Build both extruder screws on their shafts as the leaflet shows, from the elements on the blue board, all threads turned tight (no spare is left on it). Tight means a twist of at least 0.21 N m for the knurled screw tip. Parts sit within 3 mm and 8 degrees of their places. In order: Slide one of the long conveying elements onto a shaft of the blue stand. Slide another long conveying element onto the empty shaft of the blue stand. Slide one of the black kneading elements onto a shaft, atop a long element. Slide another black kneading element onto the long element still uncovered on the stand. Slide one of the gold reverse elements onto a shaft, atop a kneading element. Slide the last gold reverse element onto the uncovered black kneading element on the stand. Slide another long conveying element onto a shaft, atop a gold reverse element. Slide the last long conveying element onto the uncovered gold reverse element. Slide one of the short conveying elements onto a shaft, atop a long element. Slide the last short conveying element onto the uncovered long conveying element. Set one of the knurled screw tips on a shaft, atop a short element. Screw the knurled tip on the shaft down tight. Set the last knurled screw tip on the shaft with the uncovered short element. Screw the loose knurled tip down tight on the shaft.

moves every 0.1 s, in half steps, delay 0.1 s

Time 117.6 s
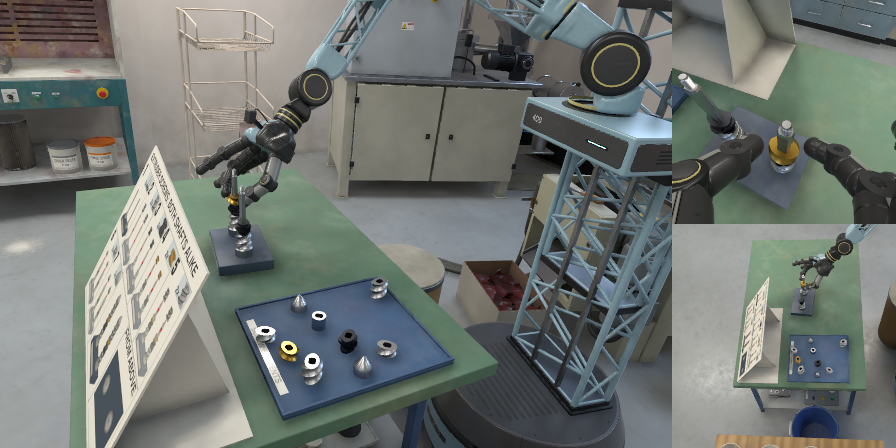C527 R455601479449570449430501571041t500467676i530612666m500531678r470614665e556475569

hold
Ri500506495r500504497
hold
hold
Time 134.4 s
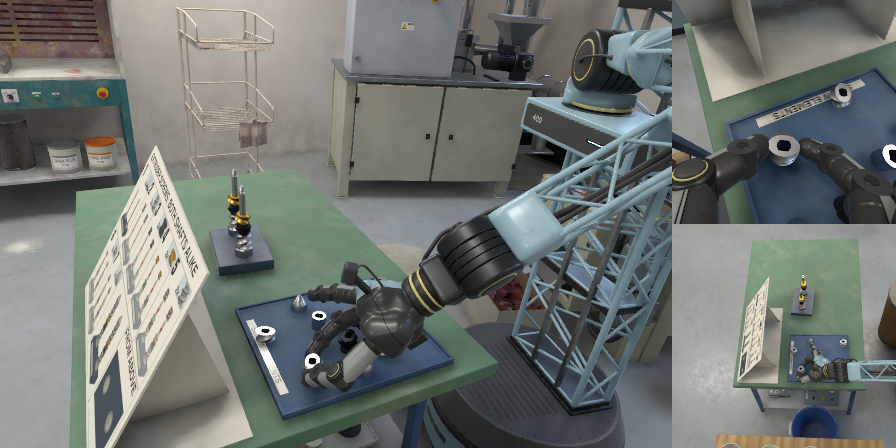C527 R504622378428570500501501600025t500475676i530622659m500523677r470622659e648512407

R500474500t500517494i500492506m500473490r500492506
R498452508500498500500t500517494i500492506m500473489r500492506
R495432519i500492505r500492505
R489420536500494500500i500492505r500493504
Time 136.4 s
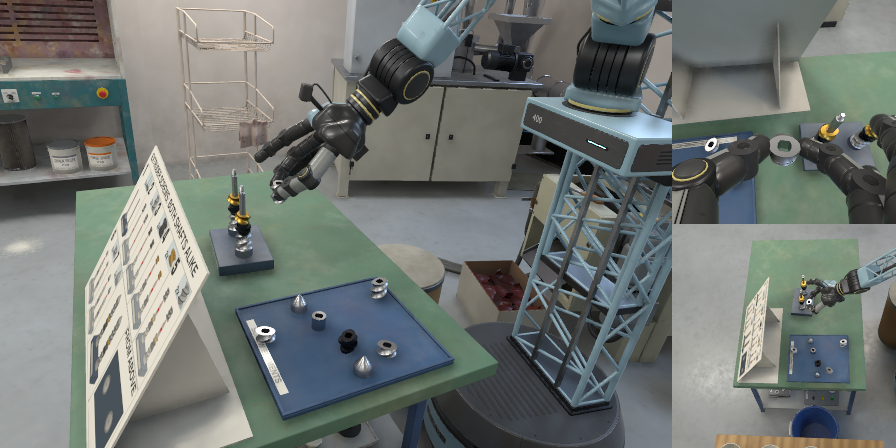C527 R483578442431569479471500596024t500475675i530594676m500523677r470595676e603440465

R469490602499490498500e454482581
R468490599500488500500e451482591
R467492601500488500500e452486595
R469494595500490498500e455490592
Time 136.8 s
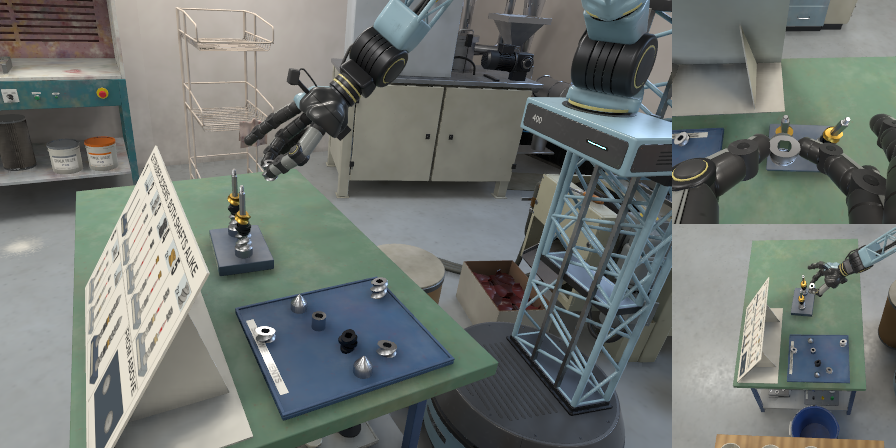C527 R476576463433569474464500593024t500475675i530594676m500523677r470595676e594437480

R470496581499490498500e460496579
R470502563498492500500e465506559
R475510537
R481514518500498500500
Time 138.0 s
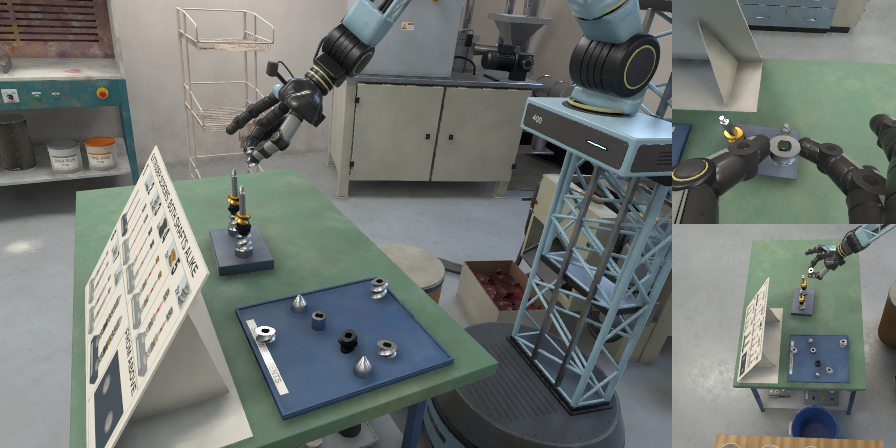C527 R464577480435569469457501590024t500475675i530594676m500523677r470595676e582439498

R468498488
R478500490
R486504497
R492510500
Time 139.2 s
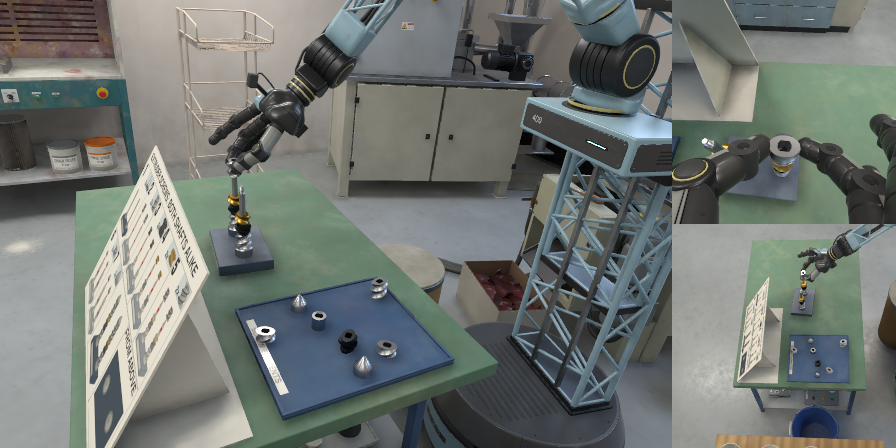C527 R456583477435570469458501591024t500475675i530594676m500523677r470595676e575446496

R500536500
R500540500
R502534500
R502526500e490520481
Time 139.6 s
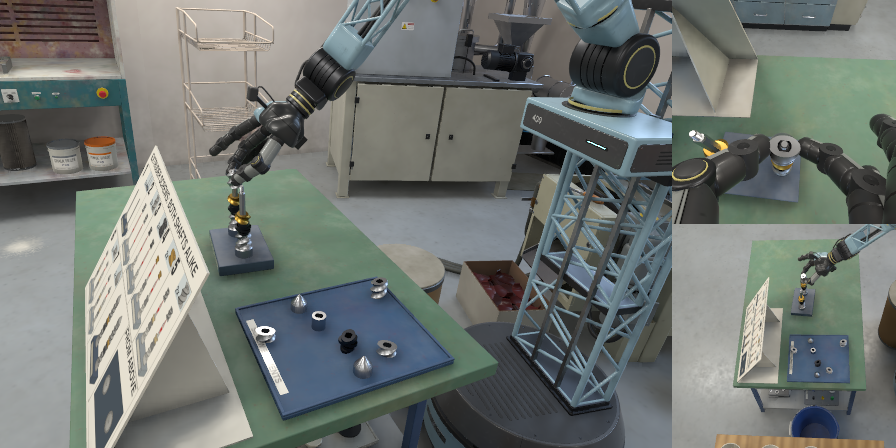C527 R456590477435570469458501591024t500475675i530594676m500523677r470595676e572451493

R502516500
R502514500
hold
Rt500512496m500481493
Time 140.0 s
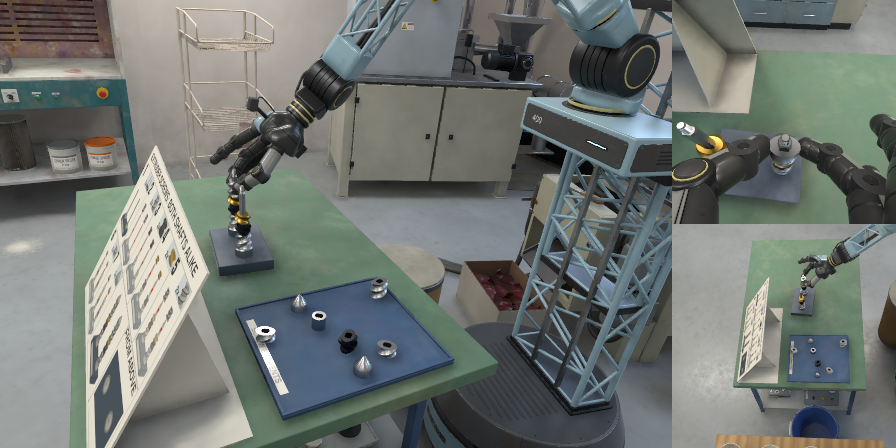C527 R456594477435569469458500591024t500475675i530594676m500523677r470595676e571454490

Rt500504499m500493498
R502498500t500499500m500500501
Rm500501500
R500500500t500499500
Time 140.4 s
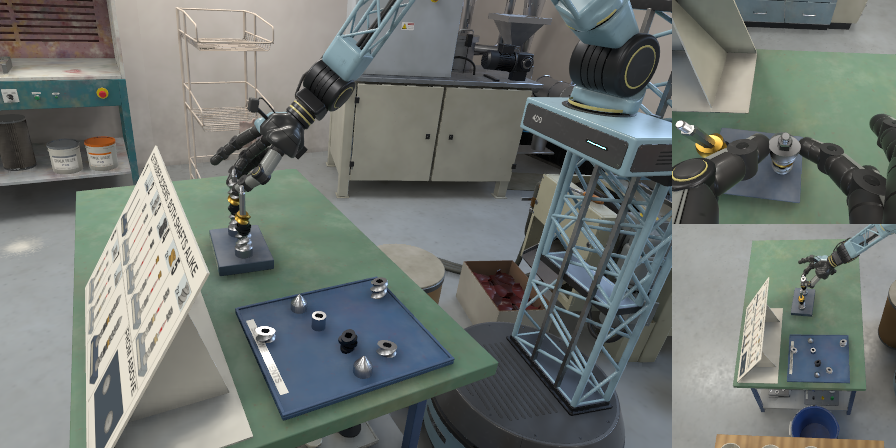C527 R456594477435569469458500591027t500474675i530594676m500524678r470595676e571454490

Rm500500499
Rt500497500m500502500
Rt500494500i500510495m500505500r500510495
Rt500493500i500517491m500506500r500517491
Rt500496500i500517491m500504500r500521487
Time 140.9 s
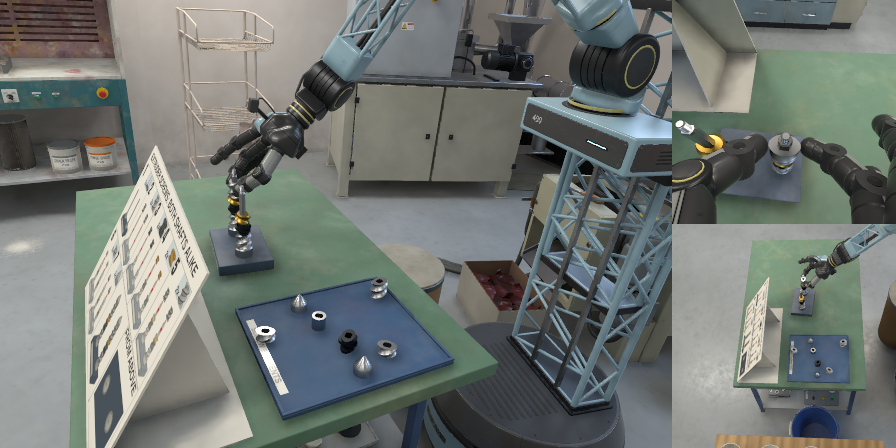C527 R456594477435569469458501591035t500470675i530599674m500528678r470600674e571454490

Ri500516489r500518487
Ri500514490r500512490
Ri500511491r500508493
Ri500507494
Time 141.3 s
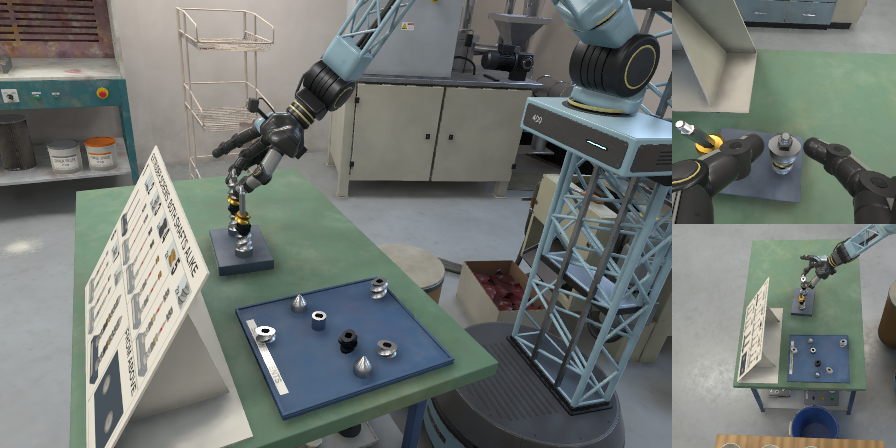C527 R456594477435569469458501591040t500467675i530620661m500531678r470621660e571454490

Rr500503498
Ri500505496
Ri500505496
hold
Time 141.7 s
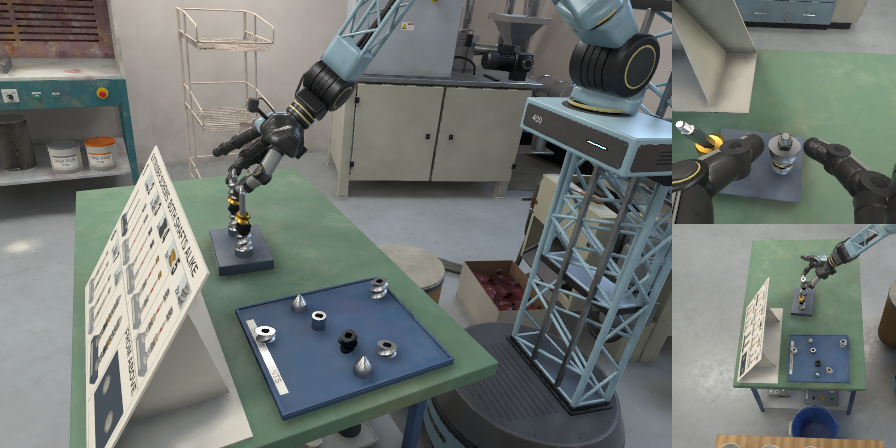C527 R456594477435569469458501591040t500467675i530621660m500531678r470625657e571454490

hold
R513494507t500501500m500499500
R530490511t500504500i500499501m500494499r500498502
R554488507t500501500i500500499m500499500r500500499
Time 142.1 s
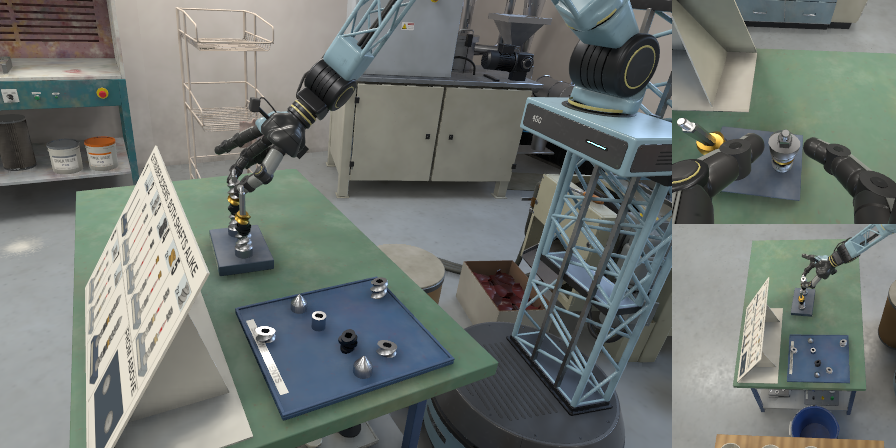C527 R458593478435570469458501591039t500468675i530624657m500530678r470625657e571453490

R572492493t500499500e537472476
R583500473500500498500i500501499e543476459
R586508457503498497500i500503497m500502501r500503497e545482449
R585514446i500503497r500503497
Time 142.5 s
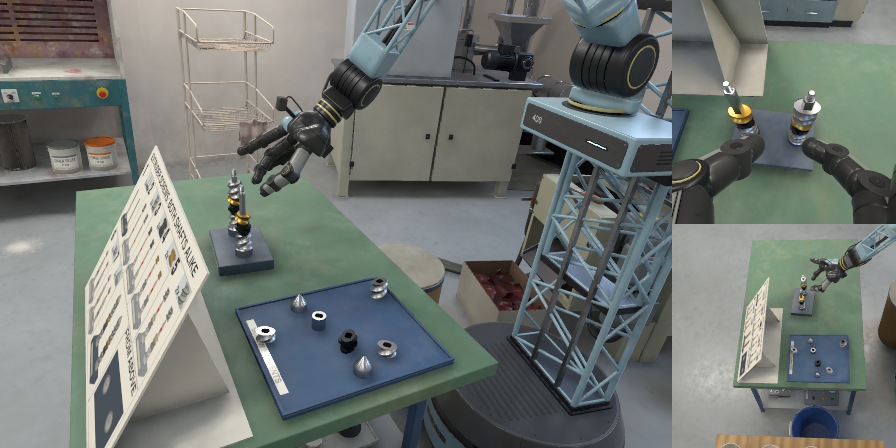C527 R472592476435570469458501591038t500468675i530621660m500529678r470620661e578448486

R582516442i500505496r500503497
R581516439500500498500i500503497
R581516439501500496500r500503497e547496441
R582518440i500504496r500506494
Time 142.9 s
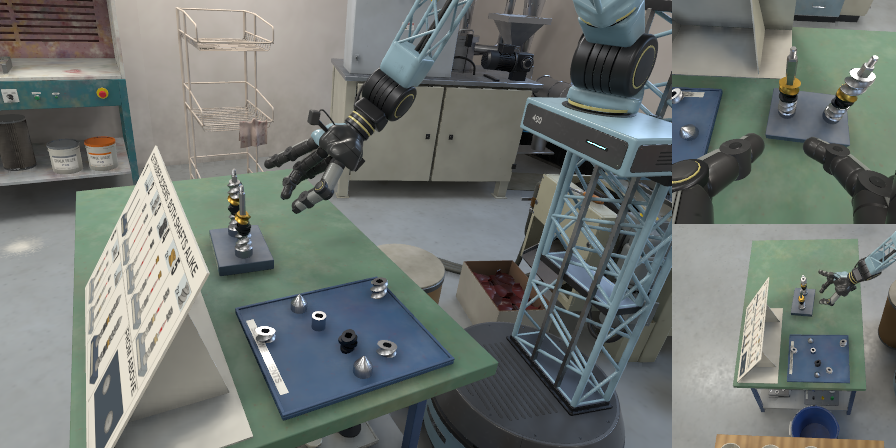C527 R489596464436571469457500590040t500467675i530621660m500530678r470618662e587446475

R583518438502498499500
R581518439502498499500i500505496r500507494
R581516439i500505496e557502444
R581516439501500496500r500503497e559504442
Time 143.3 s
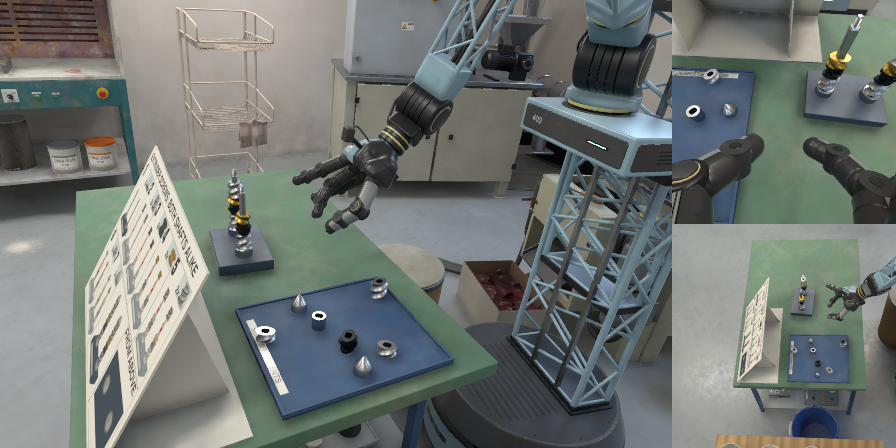C527 R506599452438572470456500590040t500467675i530623659m500530678r470621661e597446464

R581518439i500501499r500503497
R578520443502500499500i500501499r500503497
R573524446502498499500
R563528453
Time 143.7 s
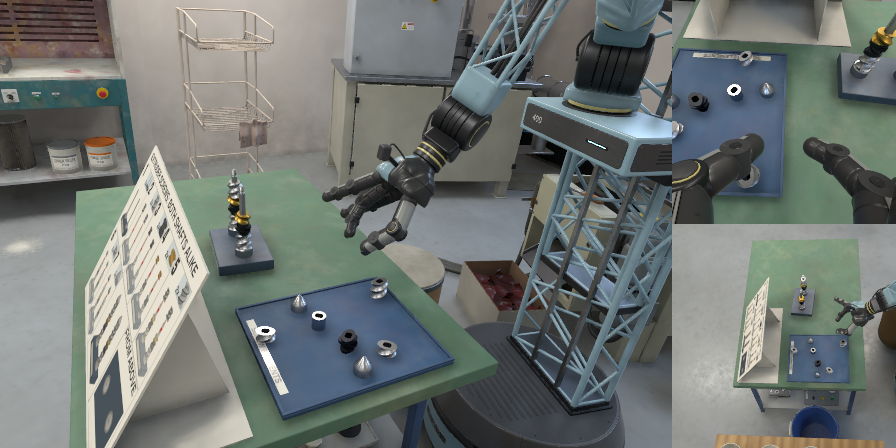C527 R523603440439573470456500590040t500467675i530624658m500530678r470621660e610447452

R548532464
R527532480500500498500r500504496e517528465
R513528491e506526475
R505516497e499516487
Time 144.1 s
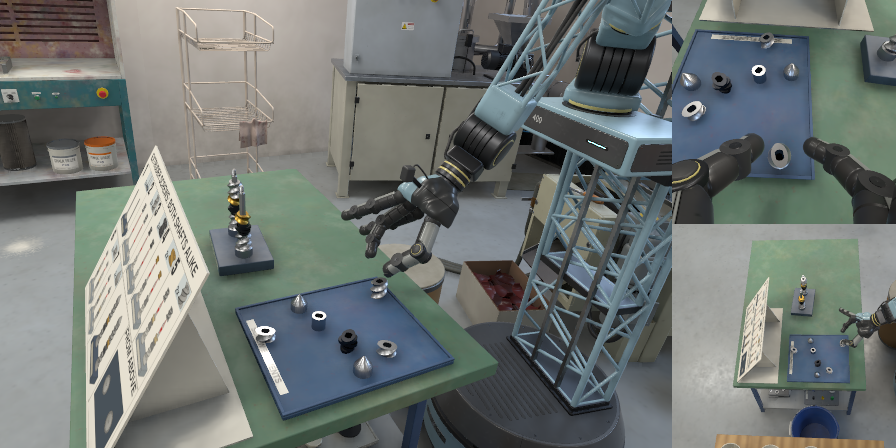C527 R531610434440574470456500590040t500467675i530624658m500530678r470622659e616451444

Rr500503497e497506497
hold
Rr500503497
Rr500503497
R500506500
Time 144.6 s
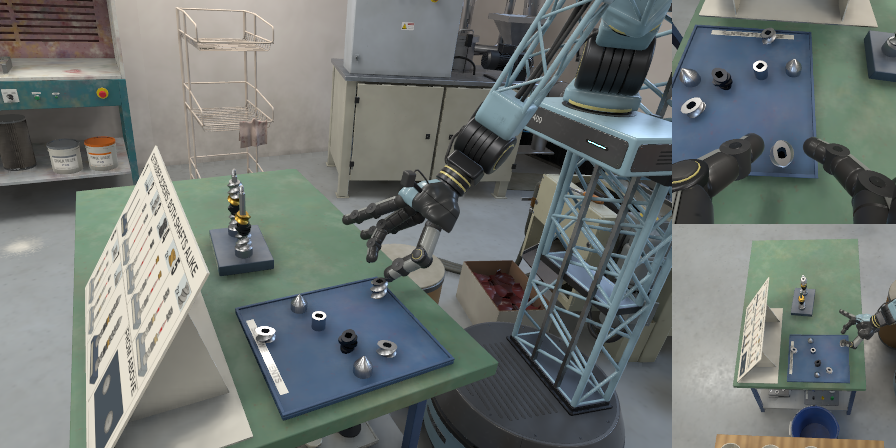C527 R532611433440574470456500590040t500467675i530624658m500530678r470621660e616453442

R500516500
R500528500
R500534498r500503497
R502534500
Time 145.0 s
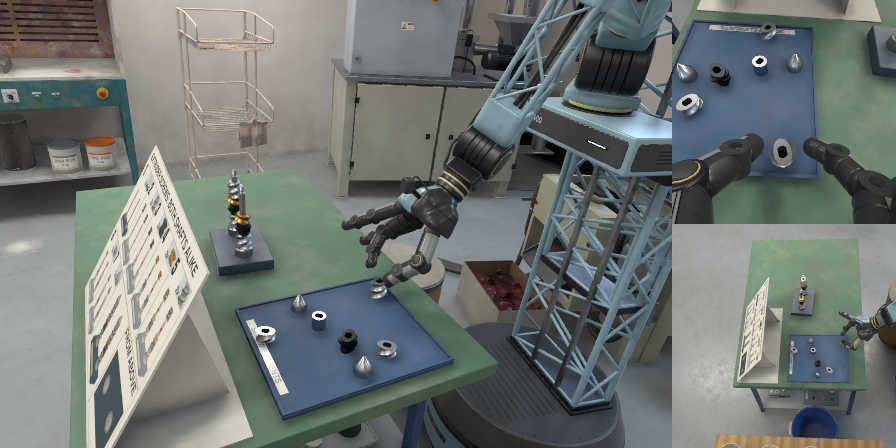C527 R532615433440574470455500590040t500467675i530624658m500530678r470621661e615455441

R502528500
R500522500t500503501i500501499m500496500r500505496
R500518500t500504501m500494500
R500512500t500504500
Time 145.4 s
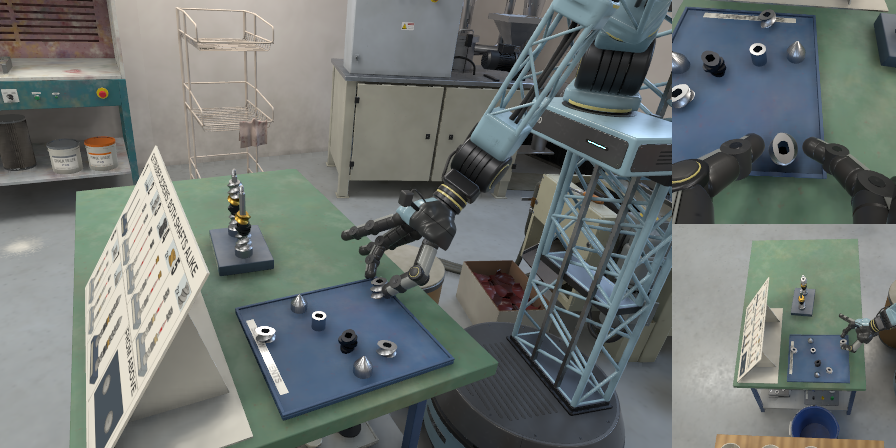C527 R532620433440574470456500590037t500468676i530623658m500529678r470621661e613461438

Rt500506500m500494500
Rt500506500
Rt500506498i500501499m500492497r500501499
Rt500509497i500497502m500484494r500497503
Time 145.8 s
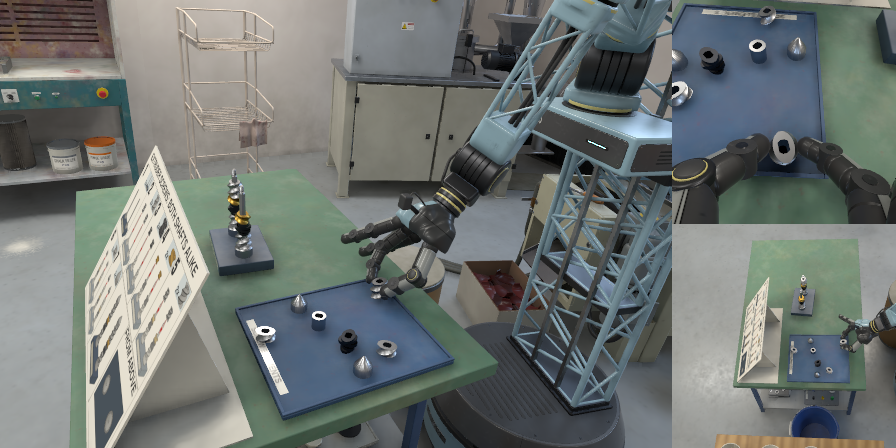C527 R532622433440574470456500590026t500474676i530623659m500523679r470623659e612462437

Ri500493506r500492506
Rt500510497i500491507m500485495r500490508
R500496500i500493505m500484495
R500484500i500494504m500485495r500492505e512488503
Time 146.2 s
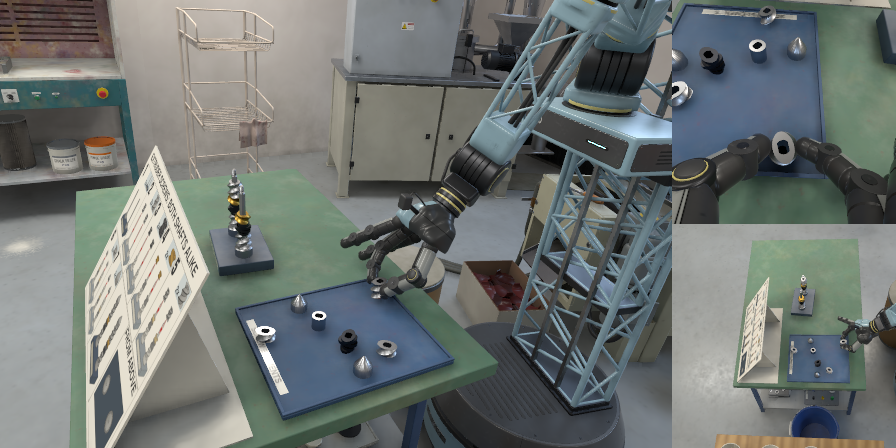C527 R532622433440574470456500590024t500475676i530613666m500522678r470615665e612462437

R500466502500498500500i500495504r500494504e515472514
R490446508500492500500t500509497i500494504m500486495r500495503
R476434515500486500500t500508497m500487495r500493504
R457432525500476500500i500498501m500487496
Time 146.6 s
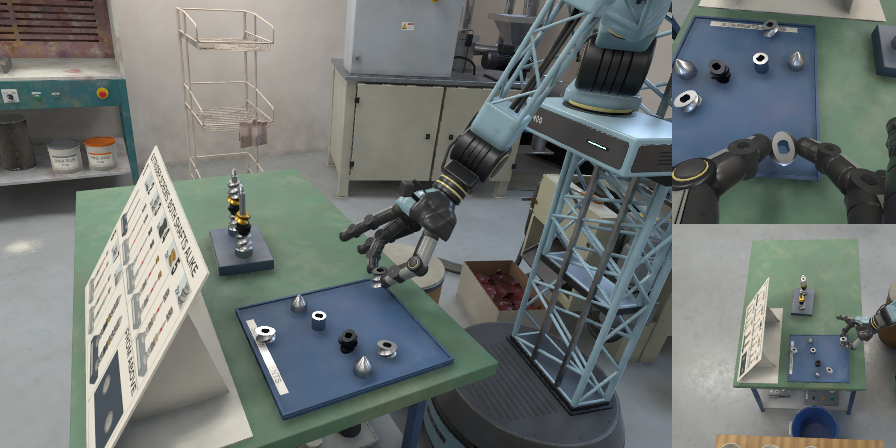C527 R531614434441574468452500588024t500475676i530607671m500522678r470607670e613457441

R447436530500468500500i500499500m500488496r500494503e440440603
R441440533499466498500t500508498i500499500r500495502e434448610
R441446533499466498500i500497502m500487496r500496502
R441448533499466498500i500495502r500495502
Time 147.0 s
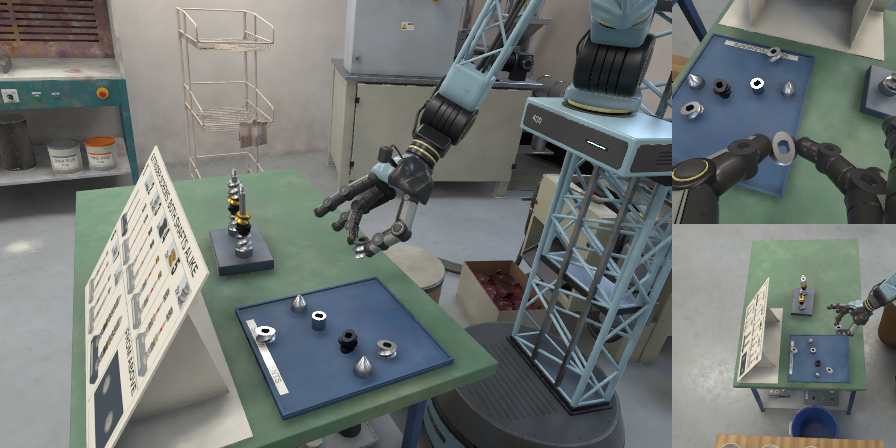C527 R520601439449574457436499576024t500475675i530604672m500522678r470599674e603445459

R441450533498466500500
R436450534498466500500t500507498i500498501m500488496r500496501e453480594
R436454536498466500500t500506498i500496502m500489496e456490580
R434456535499466498500i500495502m500490496e462500555
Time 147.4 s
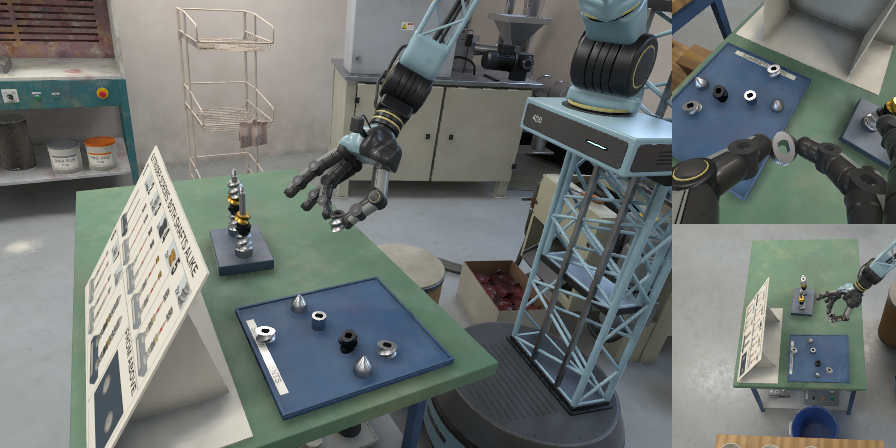C527 R508591445460574446420499559024t500475676i530600674m500522678r470594676e593439478

R429456538499464498500t500505498i500497501e462512540
R425458539500462498500i500498501m500491497
R420462542500462500500t500506498m500489496
R417466544498462500500t500508498m500487496r500501500e445544515
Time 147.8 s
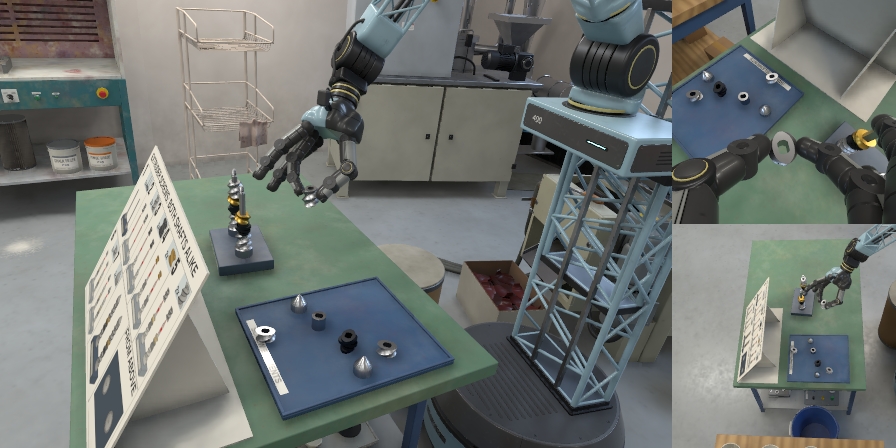C527 R494583452475575438407500537024t500474675i530596676m500522678r470594676e585440488

R415472543498462500500t500509497m500486495e438556512
R416478541498464500500
R416480541498464500500
R418484542498466500500
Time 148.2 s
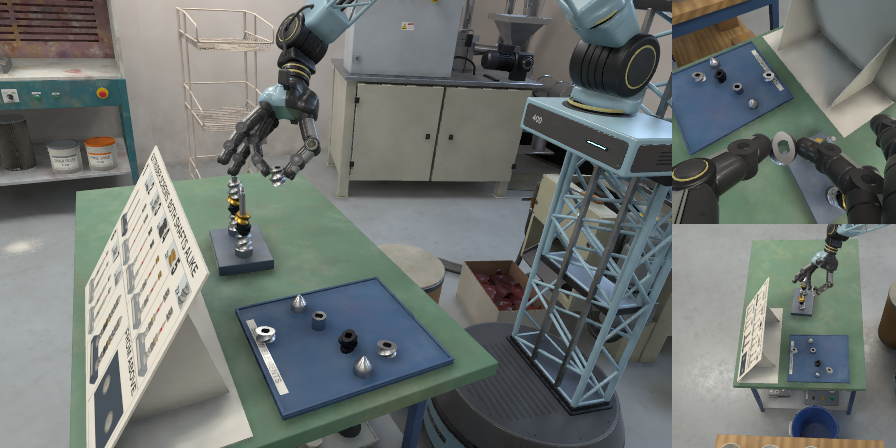C527 R478577461492575434401500512024t500475675i530595677m500522678r470595676e573451491

R427490532500470502500
R439496522498476501500
R458502511498484501500
R473510500
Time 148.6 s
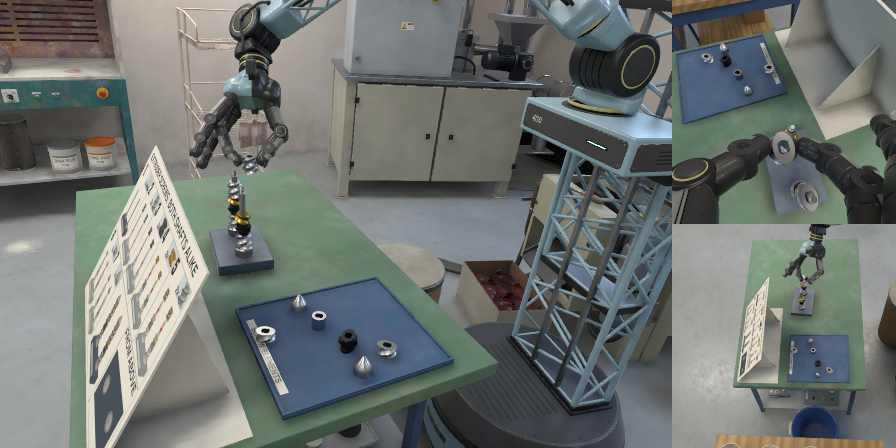C527 R464575467506575434400500491024t500475675i530595677m500522678r470595676e560465497

R489508493500498500500
hold
hold
hold
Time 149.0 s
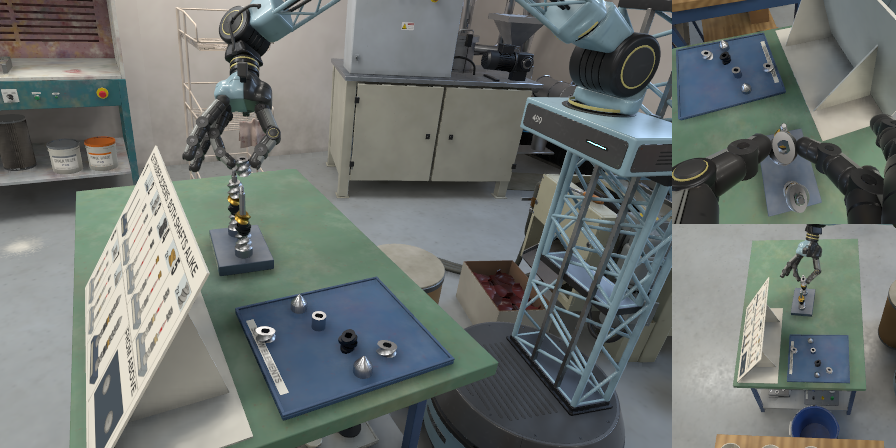C527 R462577466508575434401501489024t500475675i530595677m500522678r470595676e557470498

R502500484500502502500
R503498470500504500500
R506498460500504500500
R503498464500504500500
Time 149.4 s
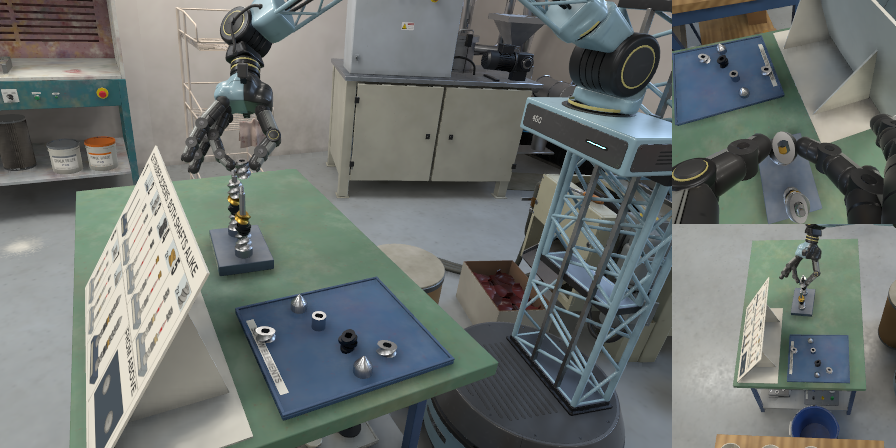C527 R462576462506575434400500491024t500475675i530595677m500522678r470595676e558469496

R502502474500504500500
R502504482
R502508490
R501510496
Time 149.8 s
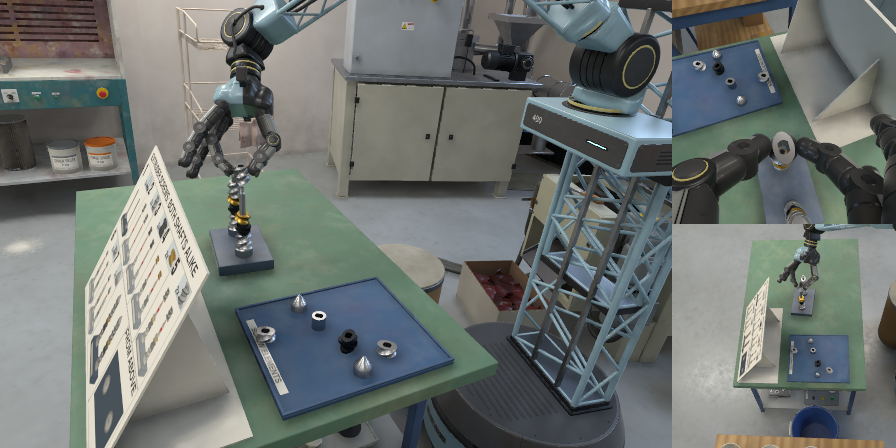C527 R463577457505575434400500493024t500475675i530595677m500522678r470595676e559468493

R500512500
R500512500
R500514500
R500514502
